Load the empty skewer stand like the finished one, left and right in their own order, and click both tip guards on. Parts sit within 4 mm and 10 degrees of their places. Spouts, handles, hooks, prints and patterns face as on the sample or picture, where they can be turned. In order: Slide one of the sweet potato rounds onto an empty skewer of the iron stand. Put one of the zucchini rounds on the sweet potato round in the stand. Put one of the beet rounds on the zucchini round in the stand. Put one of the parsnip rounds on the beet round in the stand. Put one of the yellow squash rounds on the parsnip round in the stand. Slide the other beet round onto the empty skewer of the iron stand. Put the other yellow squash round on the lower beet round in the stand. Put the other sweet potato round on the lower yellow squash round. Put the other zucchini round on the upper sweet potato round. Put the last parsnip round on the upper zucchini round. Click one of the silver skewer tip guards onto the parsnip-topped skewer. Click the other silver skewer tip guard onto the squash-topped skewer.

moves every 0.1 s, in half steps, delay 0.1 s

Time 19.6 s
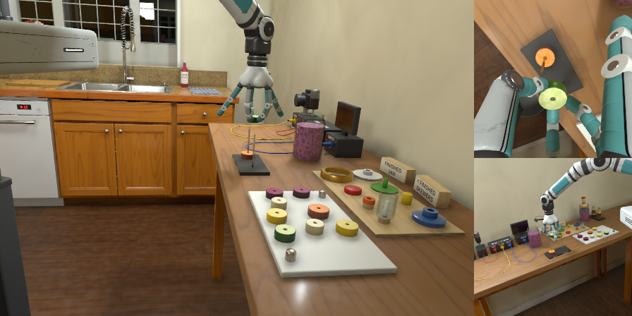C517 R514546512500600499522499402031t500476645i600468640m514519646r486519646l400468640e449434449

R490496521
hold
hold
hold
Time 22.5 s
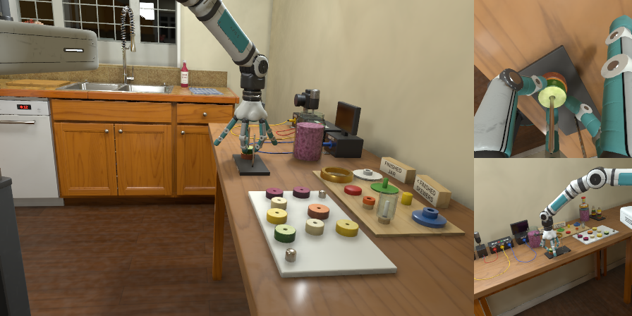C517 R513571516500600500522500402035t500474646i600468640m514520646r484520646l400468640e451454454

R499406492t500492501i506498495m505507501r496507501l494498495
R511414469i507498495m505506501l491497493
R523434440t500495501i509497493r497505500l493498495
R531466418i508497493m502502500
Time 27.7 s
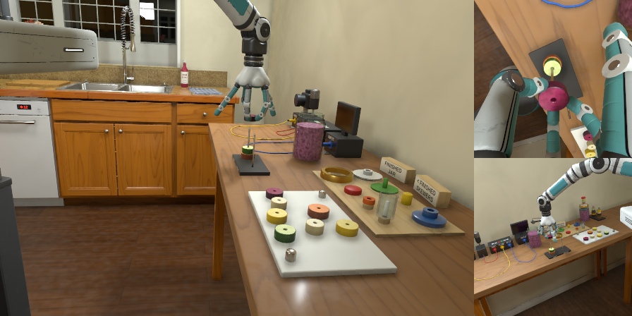C517 R512547516500600500535500406034t500476646i593470644m515521647r485521646l400467640e448437451

hold
hold
R498512498t500524486i500500499r513481487
R498526498
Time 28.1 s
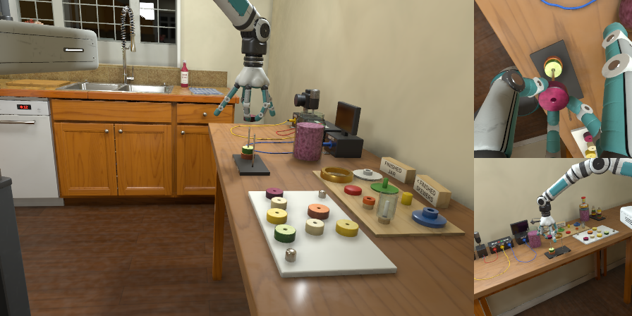C517 R513547516500600500535500406034t500476646i593470644m515521647r485521646l400467640e448437452

R498526498i499500500
R498518498i496501502r513482488
R498516498
R496522498
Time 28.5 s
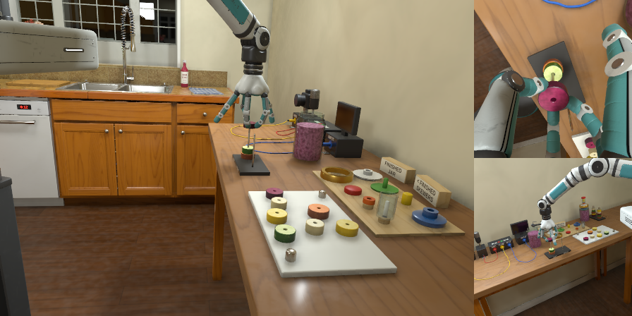C517 R513553516500600500535500406034t500476646i591471644m515521646r486521646l400467640e449441452

R496540496t500528483m484477484r515479485
R496558496t500531480m482475481r516477483
R498570498t500533477m481473479r518475481
R498574498
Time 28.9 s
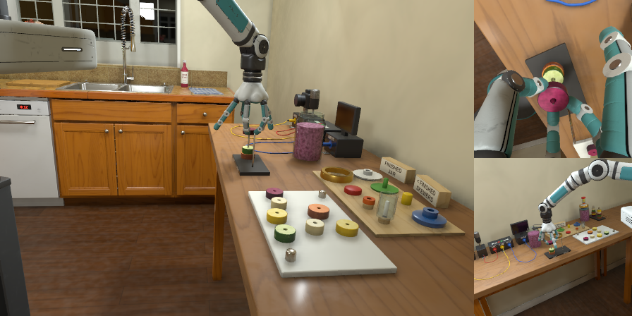C517 R513560516500600500535500406033t500476646i589471645m514521646r485520645l400467640e449445453

R496562496
R496548496
R496530496
hold
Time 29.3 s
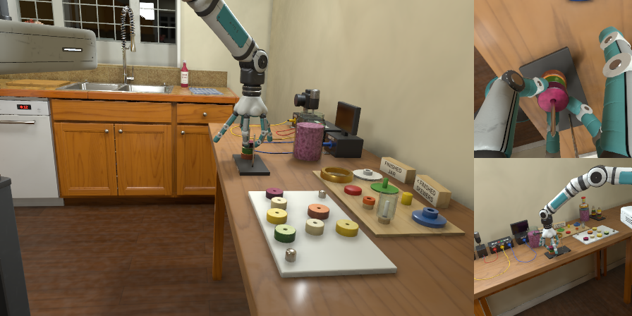C517 R513569516500600500535500406033t500476645i589471645m514521646r485521645l400467640e450453454

hold
R498506496t500526484m486478486r515481487
R498498496t500509496m495492497r505493497
R498494496t500499500m499500500r500500501
R498490496t500501500m499500500r500499500
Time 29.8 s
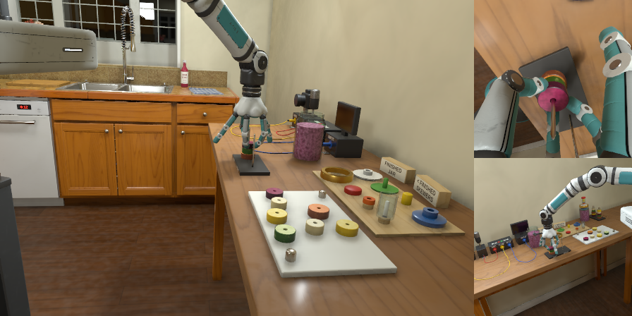C517 R513569516500600500535500406034t500476646i589471645m515521646r485521645l400467640e450453454

R496468498t500501499m500500499r500500499
R496442498t500501499m500500499
R499416492t500499499m501502499r499502499
R502410478t500496500i512496493m503503500r498503500l494498495
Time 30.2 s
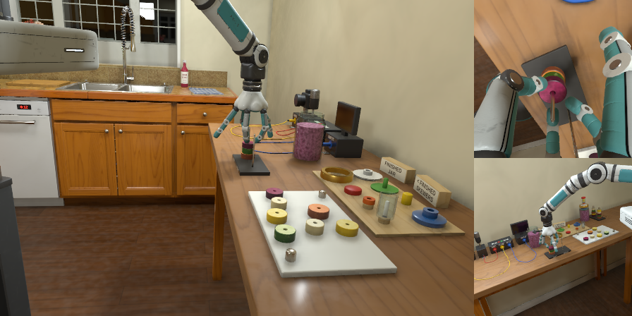C517 R513563516500600500535500406035t500475646i589471645m515522646r485521645l400467640e450448454

R511428449t500496501i516495490m503503501r498503502l491497493
R517458417t500497501i516495489l490497492
R521484399i512496491l492498493
R521500397i508497494r500501500
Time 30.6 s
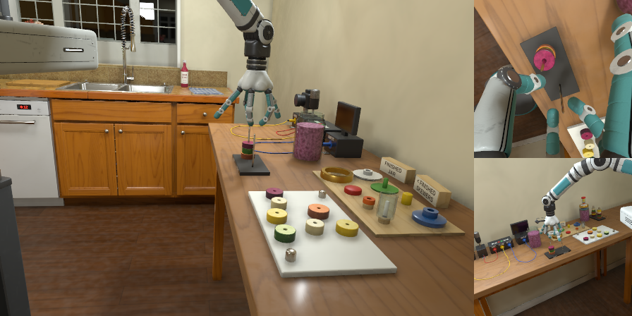C517 R515548505500600500535500406044t500470646i603467637m517525646r482524646l392465634e450432447

R521508397t500499500i506498496l497499497
R523508398i503499497l496499496
R523508398
R521508397i502499498
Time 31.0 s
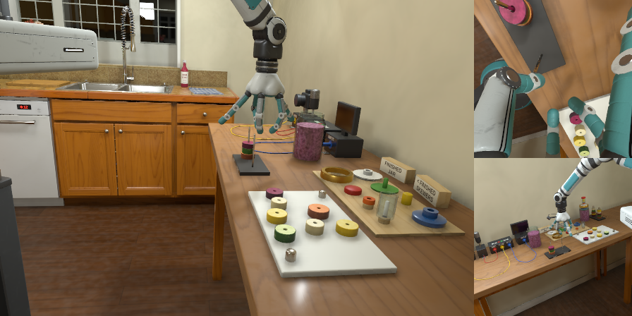C517 R521549483500600500535500406045t500469647i611464631m518525647r482525646l390464632e453425436

R521508397i502499498
R523508398l496498496
R523508398i503499497
R521512395l497499497
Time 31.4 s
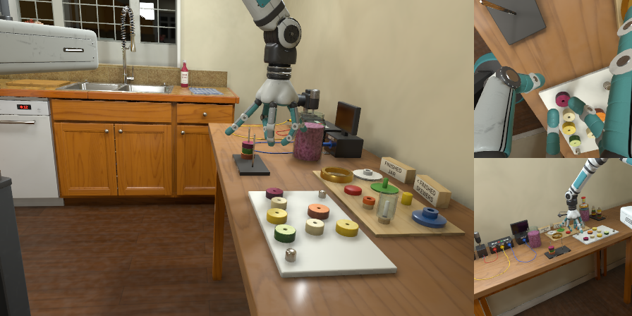C517 R527552460500600501535500406045t500469646i610464632m518525647r482525646l389464631e457422426

R521514397l500500499
R521516399
R523518400
R523520400l499500500
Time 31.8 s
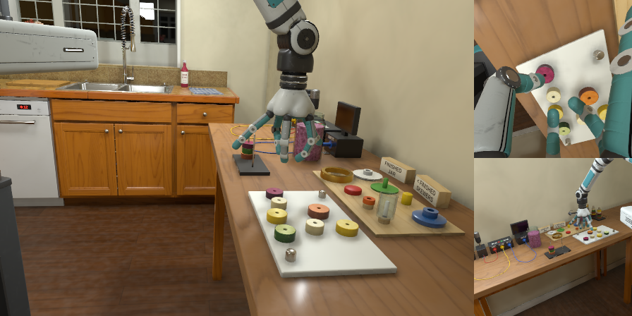C517 R532555437500600501535500406045t500469646i611464631m518525647r482525646l388464629e461422415

R521522399l500500501
R521524399l500500501
R521524403
R520522411
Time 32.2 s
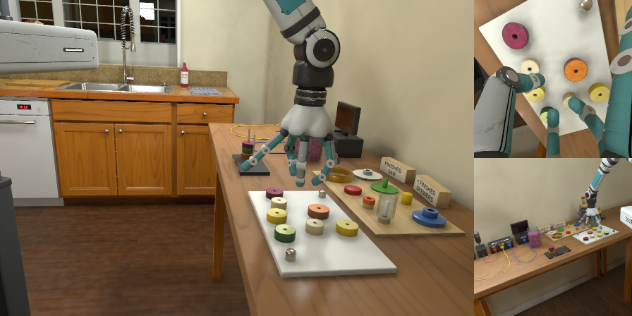C517 R537561415500600500535500406045t500469646i611464631m518525647r482525646l387463629e466425404

R514518433
R508510455
R502504476
Rl498499498
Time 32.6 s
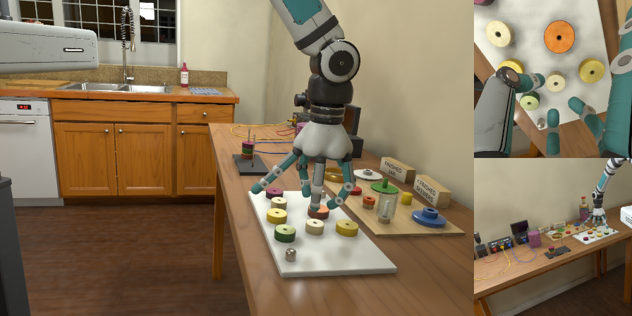C517 R541565400500600500535500406045t500469646i611464631m518525647r482525646l389464631e469430396

hold
hold
R498514500
R500530502
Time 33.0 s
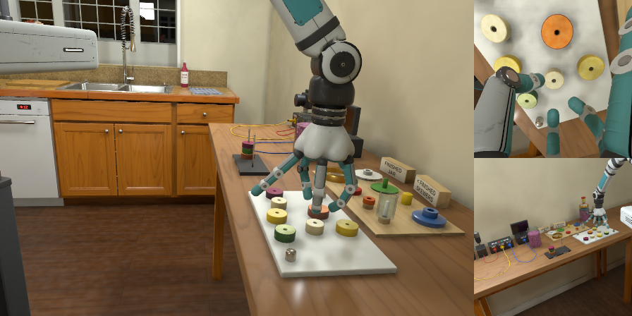C517 R541565399500600500535500406045t500469646i611464631m518525647r482525646l387463629e469430396

R500540502
R498542500t500501500m499498500r501499500
R496534500t500505500m497496500r502496500
R498522498m497496500
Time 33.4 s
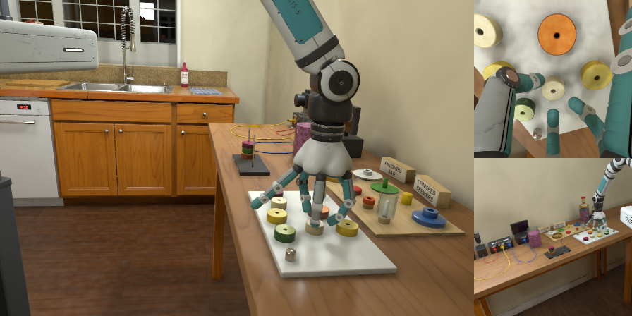C517 R542574399500600500535500406045t500469646i611464631m518525647r482525646l387463629e472436396

R498510498t500505500m497496500r503496500
Rt500505500m497496500r503496500
Rt500505500m497495500r503496500
Rt500503500m499497500r503496500
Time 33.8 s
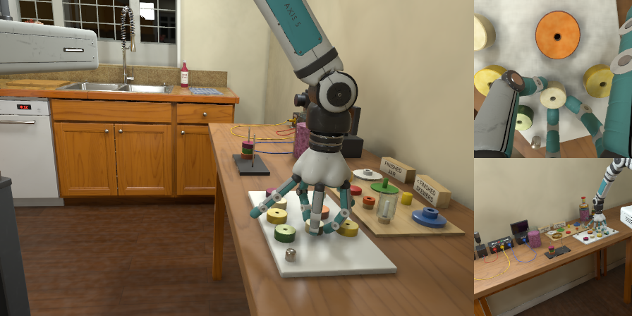C517 R542577399500600500535500406033t500475647i611464631m514520647r485520647l387463629e473439396

R498494500t500506497i501500499m496494497r503495498l501500501
R498478500t500520488i499501501m489484489r511486490l503501503
R496456502500498500500t500532478i496502504m482476481r517477482l506502505
R493432513500494500500t500534474i494502505m481473478r519475479l507503507
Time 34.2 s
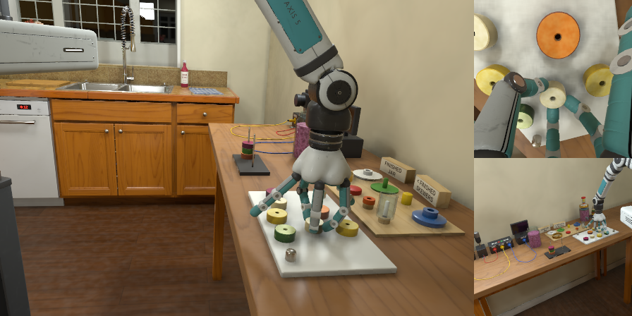C517 R542575400500600500535500406029t500477646i610464632m513518647r487518647l388463630e472438396

R489420531500490500500t500533475i494502505l506502505
R485428557500484500500i494502504l506502505
R479444578500482500500t500532477i495501503r518474479l506502505
R474462590500482502500i496501503m481473478l506502504
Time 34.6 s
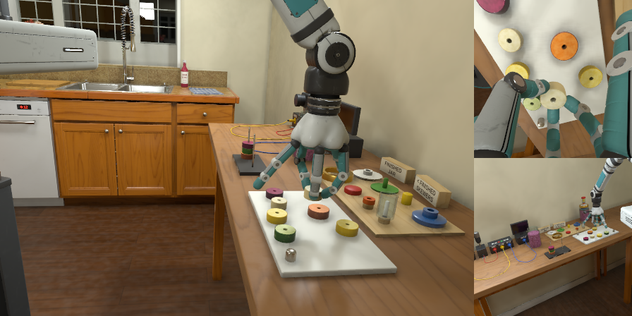C517 R540560407501600500542500409027t500479645i603467638m513518646r487518646l395466636e467426400

R474472594500482502500i494502504
R474476594500482500500
R473476596502482500500i498501501l504501502
R471478596502482500500i499500501l505502503
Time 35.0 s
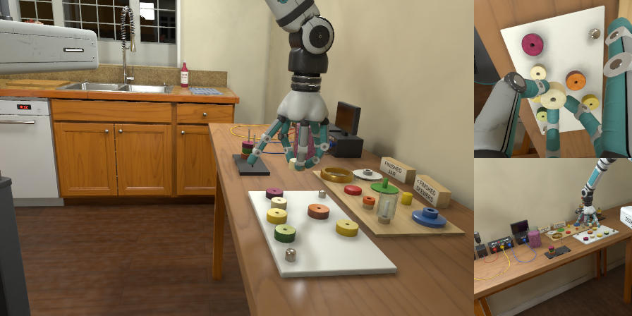C517 R535554428500600499555499416027t500479645i597469642m513518646r487518646l401468640e462421411

R473478596500482500500t500527482i497501501m484476482r516478483l506502503
R473478596500482500500t500523486i498501501m486480486r513481487l505502503
R473478596502482500500i500500499l504501502
R473480596502482500500i498500501l503501501
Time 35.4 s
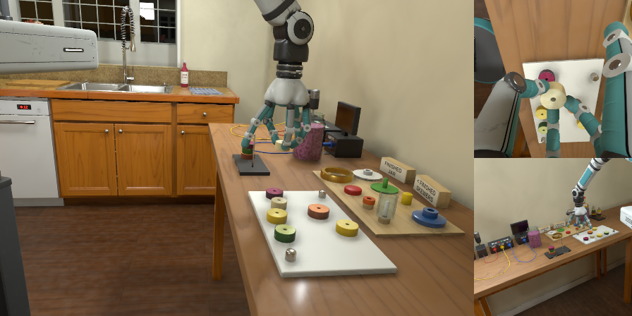C517 R529549450500600499566499425028t500479645i594470643m513518646r487518646l407470644e457419421

R471482596502480500500
R471486598500480500500i496501502l502500500
R473490598500482500500
R473496598502482500500
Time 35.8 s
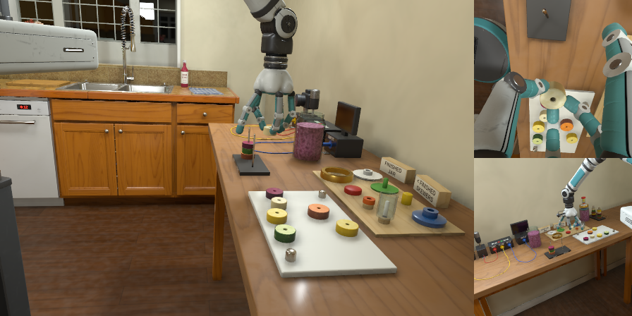C517 R523546472500600500576500435028t500478646i592470644m513518646r487518646l411471645e453420431

R473498598502482500500
R471500598500482500500i499501500r514482487
R471500596500482500500
R474500592502482500500
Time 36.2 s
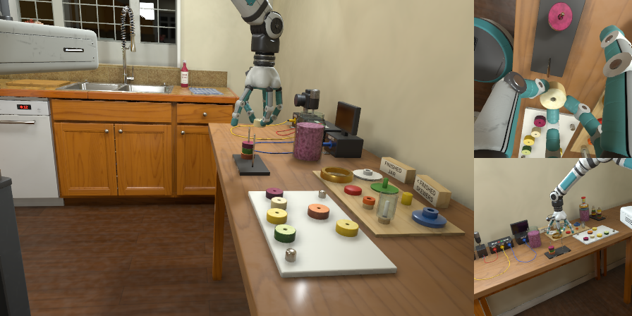C517 R518546494500600499585500447028t500478646i590471645m513518646r487518646l412471645e450427442

R476500584502482500500
R480500564502482500500
R486498543502482498500
R492498521
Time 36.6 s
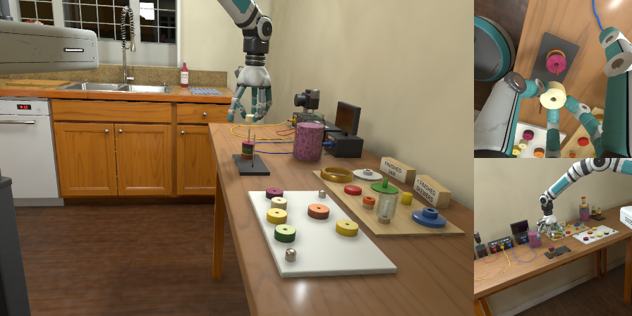C517 R513546513500600500591500459028t500479646i589471645m513518646r487518646l412471645e448435450

hold
hold
hold
hold
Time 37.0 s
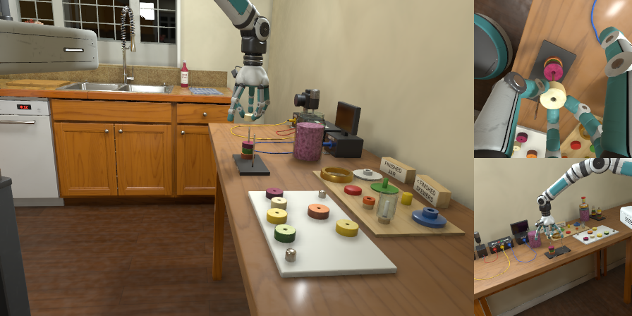C517 R512546516500600500593500463028t500479646i589471645m513518646r487518646l412471645e447437451

R498512498
R500524498
R500524498
R498516498
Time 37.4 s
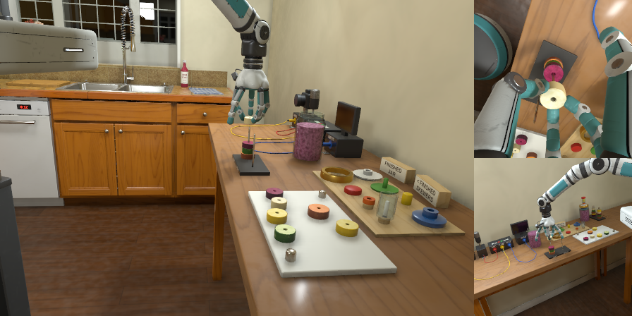C517 R513549516500600500593500463028t500479646i589471645m513518646r487518646l412471645e448439452

R496514498
R496514498
R496528498t500525485m485479485r515480485
R496544498t500528482m483476482r517478482l499500500
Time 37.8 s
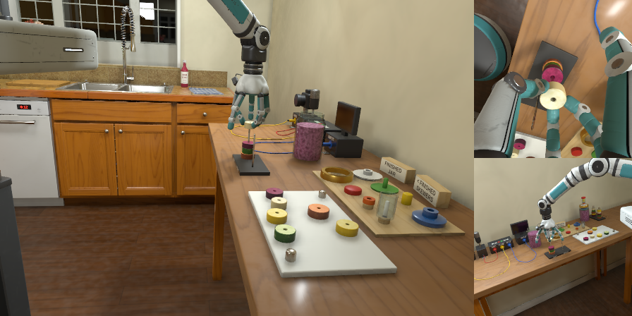C517 R513553516500600501593500463028t500479645i589471645m513518646r487518646l412471645e449441452

R498556498t500531479m482474480r518476480
R498562498t500532477m481473478r519475479
R496554496
R496542496
